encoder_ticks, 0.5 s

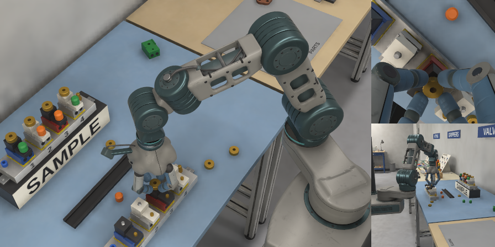R joints 31 -84 20 98 0 62 144, 439 227 109, 0 0 -100, -2 -100 0, 25, tips 0 -22 157, 21 0 157, 0 23 157, -23 0 157. Torso joints 576. Base. Camera -19 742 1149, 37 -52 -77, -82 -57 0
2405,1090,2272,3165,2046,2755,3687,25,0,-22,157,21,0,157,0,23,157,-23,0,157,576,0,0,2048

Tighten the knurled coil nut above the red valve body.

2394,1101,2265,3170,2045,2756,2929,40,0,-29,157,30,0,157,0,30,157,-30,0,157,576,0,0,2048
